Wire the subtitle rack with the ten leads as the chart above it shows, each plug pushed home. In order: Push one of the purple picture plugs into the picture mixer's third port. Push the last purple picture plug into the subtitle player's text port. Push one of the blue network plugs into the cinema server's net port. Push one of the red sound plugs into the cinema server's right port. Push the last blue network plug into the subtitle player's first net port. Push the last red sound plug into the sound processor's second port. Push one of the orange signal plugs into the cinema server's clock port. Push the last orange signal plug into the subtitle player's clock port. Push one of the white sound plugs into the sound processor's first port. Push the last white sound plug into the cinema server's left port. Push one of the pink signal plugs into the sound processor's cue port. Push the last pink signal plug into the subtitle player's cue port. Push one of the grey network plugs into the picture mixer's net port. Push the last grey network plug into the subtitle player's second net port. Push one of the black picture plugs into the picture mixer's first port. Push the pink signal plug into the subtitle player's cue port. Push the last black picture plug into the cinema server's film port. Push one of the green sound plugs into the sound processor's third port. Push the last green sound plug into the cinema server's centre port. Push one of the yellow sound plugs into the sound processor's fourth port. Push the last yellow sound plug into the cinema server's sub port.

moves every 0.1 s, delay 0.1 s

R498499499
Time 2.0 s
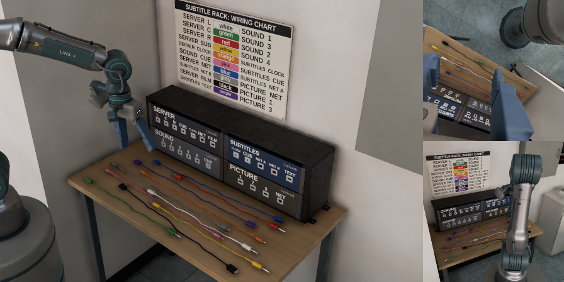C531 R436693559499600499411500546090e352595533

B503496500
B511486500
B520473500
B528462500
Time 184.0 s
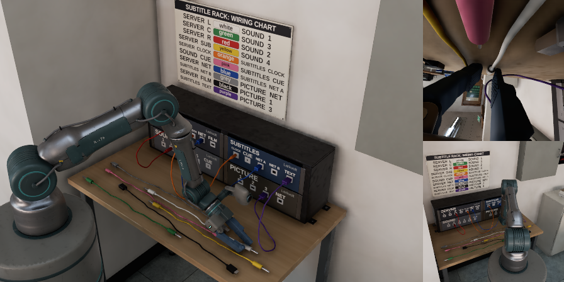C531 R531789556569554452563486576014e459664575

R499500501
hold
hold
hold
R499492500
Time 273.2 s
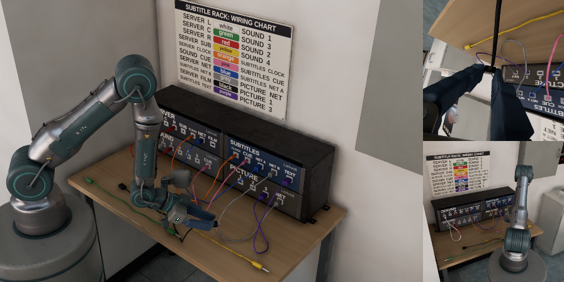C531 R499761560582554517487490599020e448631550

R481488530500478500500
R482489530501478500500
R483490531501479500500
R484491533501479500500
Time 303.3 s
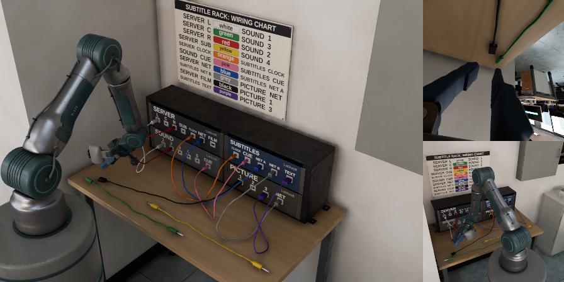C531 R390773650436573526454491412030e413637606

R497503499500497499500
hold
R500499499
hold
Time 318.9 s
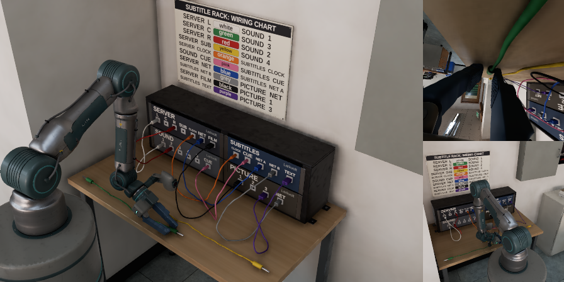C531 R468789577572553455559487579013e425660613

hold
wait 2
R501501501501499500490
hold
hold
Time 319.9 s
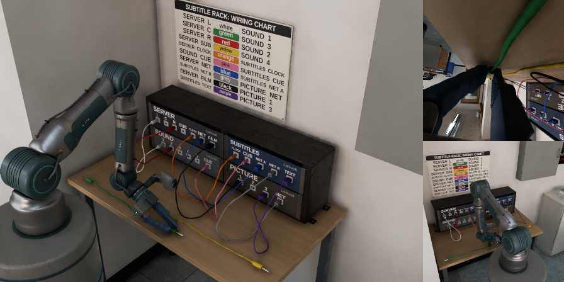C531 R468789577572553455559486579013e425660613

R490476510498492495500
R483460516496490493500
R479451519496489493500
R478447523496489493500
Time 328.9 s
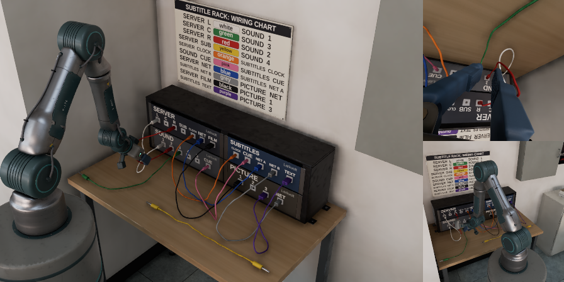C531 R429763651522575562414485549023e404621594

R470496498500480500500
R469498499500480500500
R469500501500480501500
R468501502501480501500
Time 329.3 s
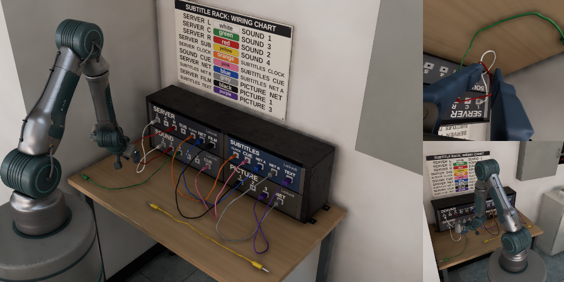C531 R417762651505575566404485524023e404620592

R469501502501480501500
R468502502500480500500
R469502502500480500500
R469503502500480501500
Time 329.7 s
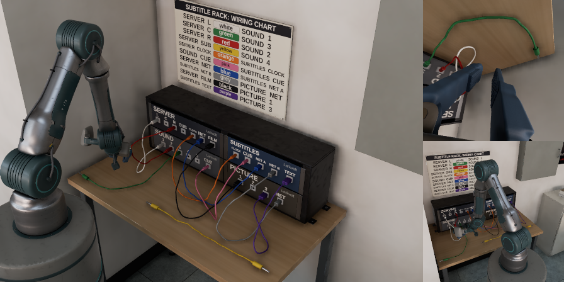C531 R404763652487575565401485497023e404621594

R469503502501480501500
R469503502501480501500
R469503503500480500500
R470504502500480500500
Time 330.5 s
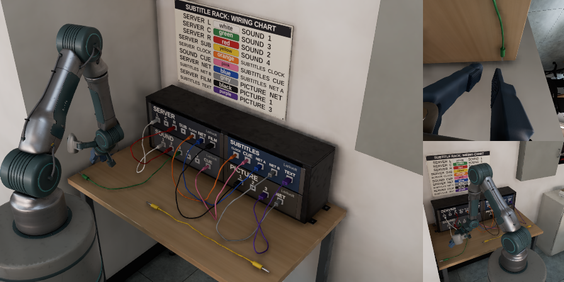C531 R380767654454574549418484445023e401627602

R473512501500480501500
R476514501500481500500
R484515499500484500500
R492512498500487501500
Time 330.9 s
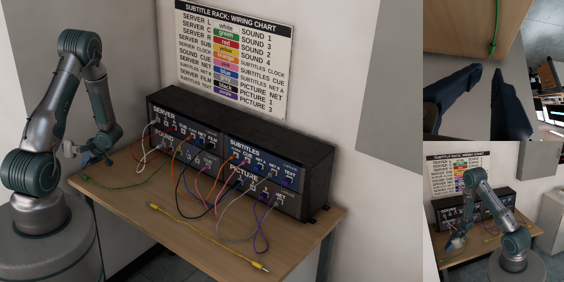C531 R370773655442574535435484426023e399633609

R498507498500493501500
hold
hold
hold
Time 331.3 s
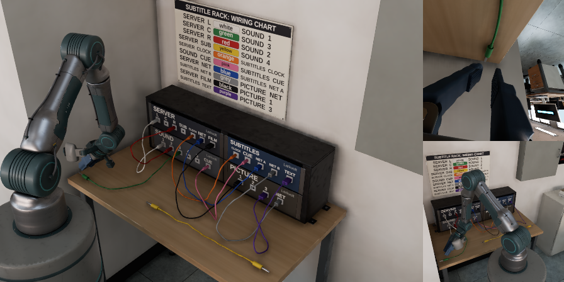C531 R370775655439573531440483422023e400636611

hold
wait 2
R498505502503502503500
R496511504506504507500
R496517504508506510500
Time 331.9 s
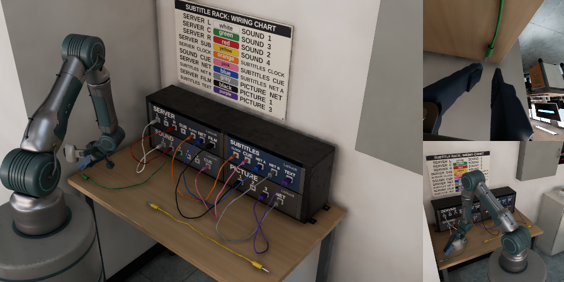C531 R369777656437569535439484423023e402639613

R498517503509507510500
R500516502510507509500
R500514501509506508500
R500515500505504505500
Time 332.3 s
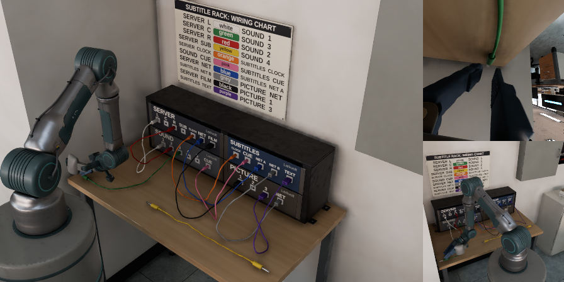C531 R369784657433556549434485427023e409653619

R500516499
R499511499
R499505499
R499502499500500500486
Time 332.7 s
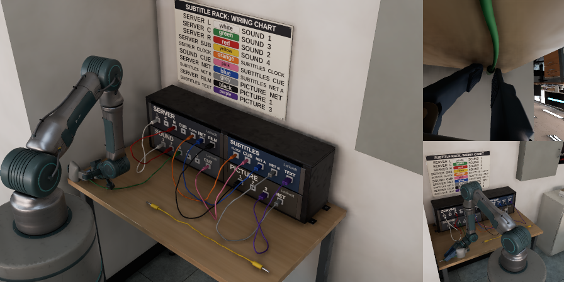C531 R369789657433554551433485427023e410659621

hold
hold
hold
hold
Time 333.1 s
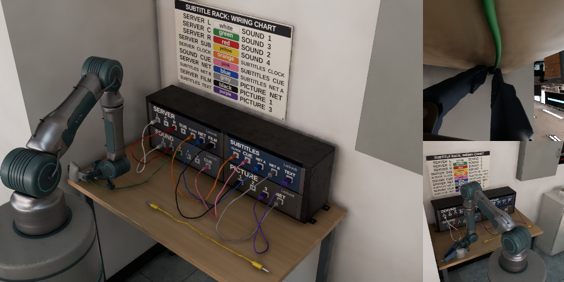C531 R369789657433553551433485427013e411659621

hold
R500490499499507500500
R502477501499513500500
R507460503500518500500
R513451504501519500500
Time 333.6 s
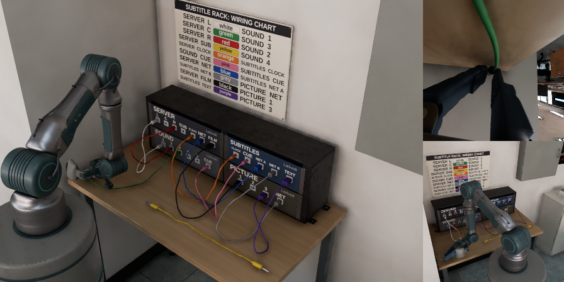C531 R369783658439554558425484436013e407651618

R518448506501520500500
R521449507501520500500
R524451509501520500500
R527452509500520500500
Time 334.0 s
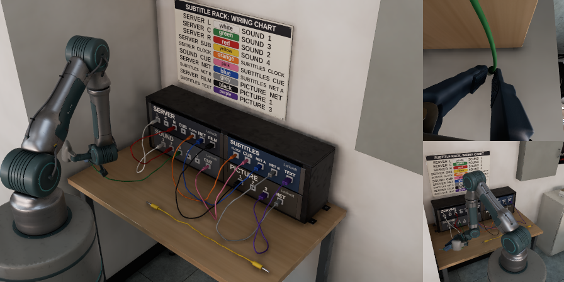C531 R377763661458554573410485459013e401631607

R531455511500520500500
R535458511500520500500
R540463513501520500500
R544468514501521500500
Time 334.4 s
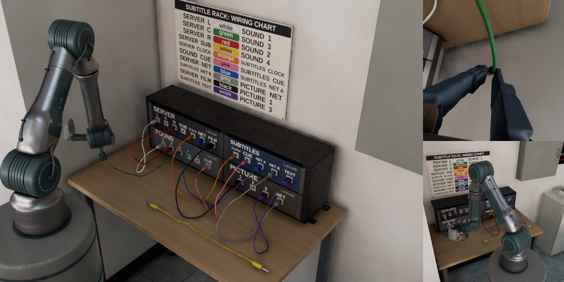C531 R390746666480554581402485486013e395617593

R548476516500521499500
R550483518500521499500
R551493519500520499500
R551502520500521499500
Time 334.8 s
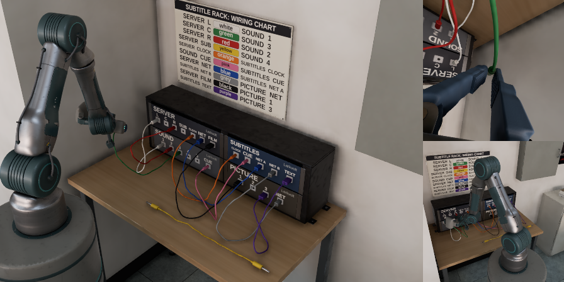C531 R410738672504554584402485514013e395613588

R550512520500521499500
R548518521500521499500
R545522522500521499500
R541522524500520500500
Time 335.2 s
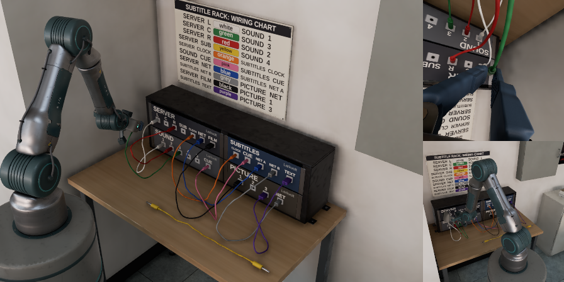C531 R430743681527554579410485541013e398621597

R532517522500517499500
R523511517500514499500
R512504509500508499500
R504501503
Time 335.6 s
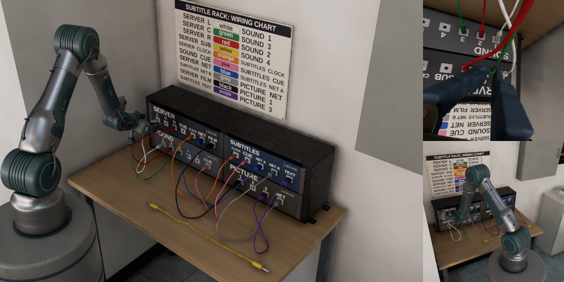C531 R442749689544554571421486560013e398628605

hold
hold
hold
hold
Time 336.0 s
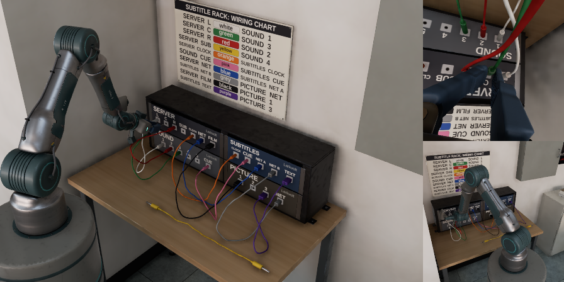C531 R442749690545554571422486561013e398628605

hold
R500499499
hold
hold
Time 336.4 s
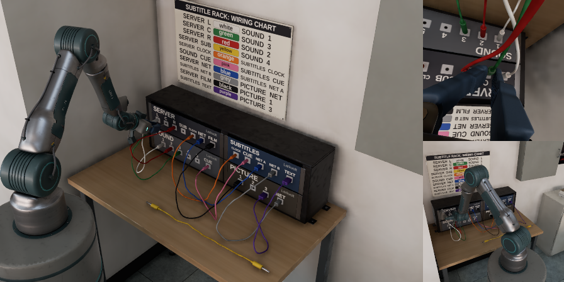C531 R442750690545554571422486560013e398628605

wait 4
R501499499
R503499500
R505499502
R505499503
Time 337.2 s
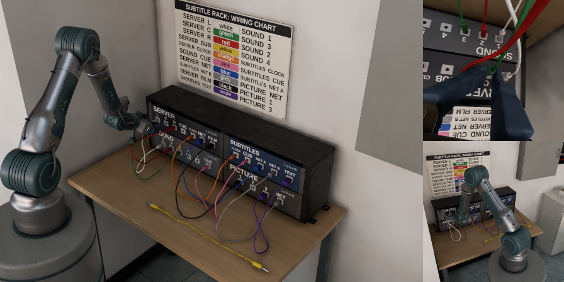C531 R444750690545554571422486560013e399629605

R504499503
R503498503
R503498504
R504498504
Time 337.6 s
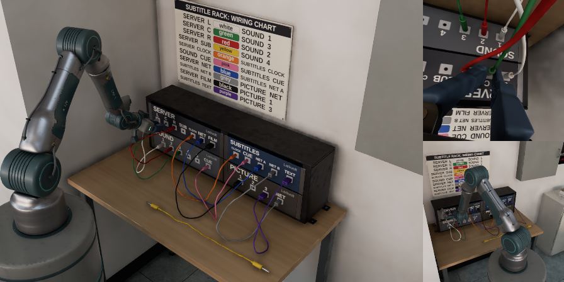C531 R445750692545554571422486561013e399629606

R504498504
hold
hold
hold
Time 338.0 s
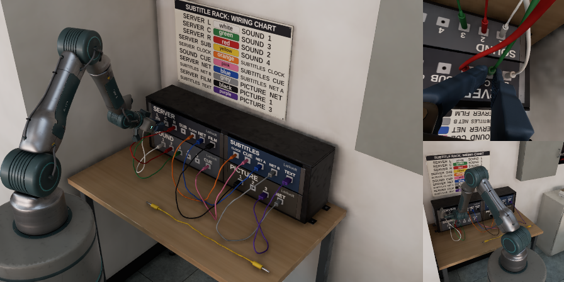C531 R446750693545555571422486560013e400630606

R501498500
R503498502
R504498504
R505498505
R506498506
R505498505
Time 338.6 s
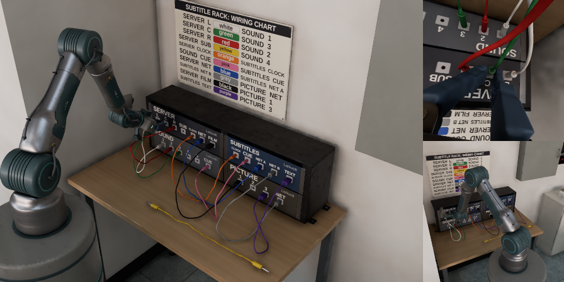C531 R447750695545555571422486561013e401630606

R506497505
R507497507
R508497508
R509497509
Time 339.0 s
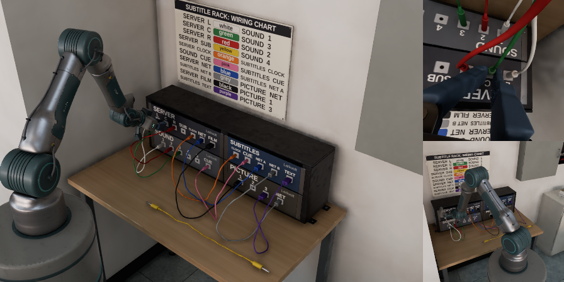C531 R448750695545555570422486561013e401631607

R509497509502500499500
R507497507
hold
R505497504
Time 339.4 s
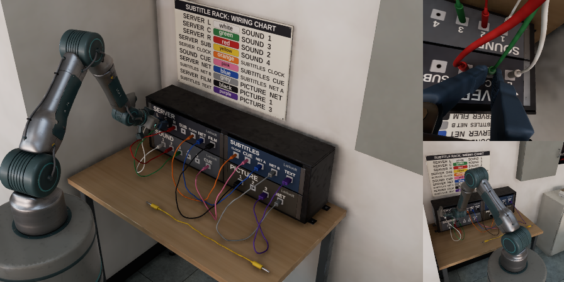C531 R449750697545555570422486561013e402632607

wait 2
R502498502501500499510
R499498500
R498499499
hold
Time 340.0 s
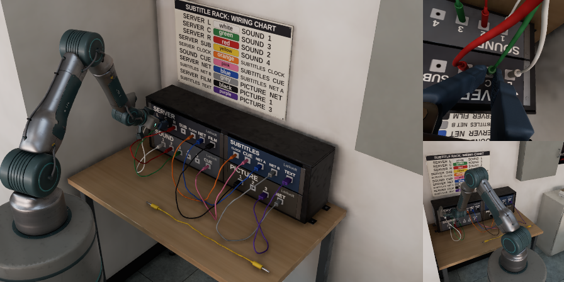C531 R450750698545555571422486561023e401632607

hold
R498496497
R491492490
R482486481
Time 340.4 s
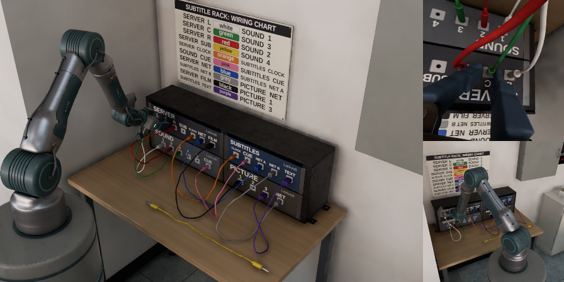C531 R449749697545554571422486561023e400630606

R473480470
R470476463
R472481462499494501500
R479489463499487501500
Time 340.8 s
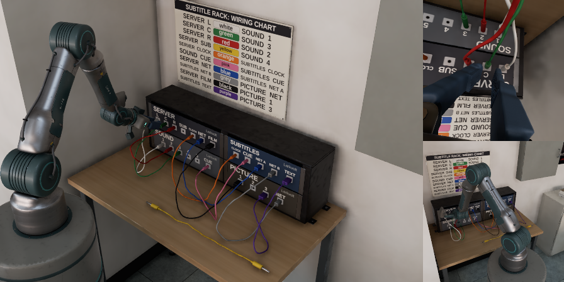C531 R438741685545554571421486560023e394620597

R486498463498482501500
R488502462497480502500
R489505460496480502500
R491508459497480502500
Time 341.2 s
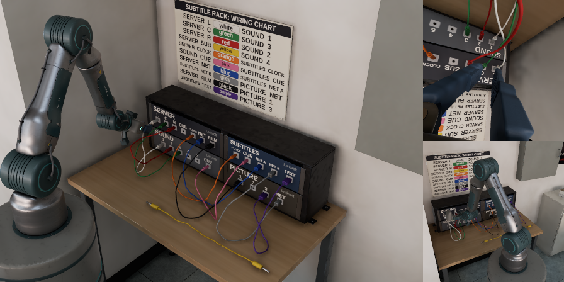C531 R431741670525557578409486540023e400614587

R493509459497480501500
R495511460496479501500
R496511460496479501500
R498513459496480501500
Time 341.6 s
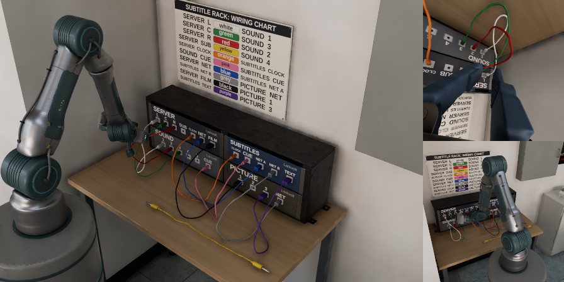C531 R428744654502561580402486513023e410614580

R500513459496480500500
R502514459496479500500
R504515460496479500500
R505516460496480500500
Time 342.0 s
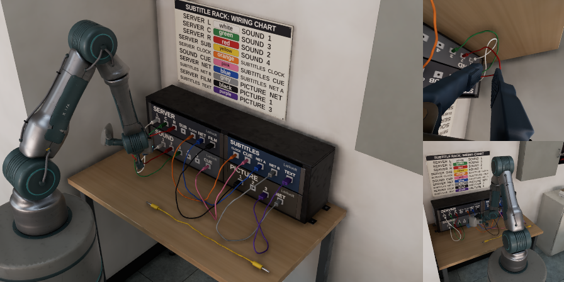C531 R428750638480564574402485486023e422617573

R507517461496480499500
R510518462496480499500
R513519464496479499500
R515520466496479499500
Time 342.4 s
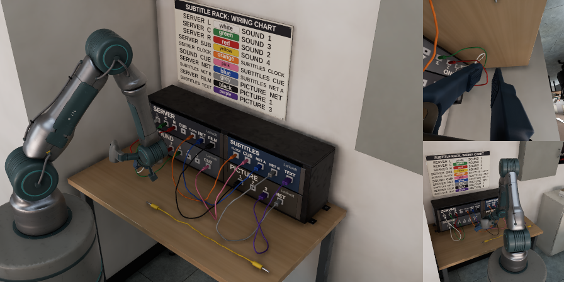C531 R432756623461567563409485461023e433623568

R518521468496480498500
R520523470496480498500
R522525475496480497500
R522528481497480497500
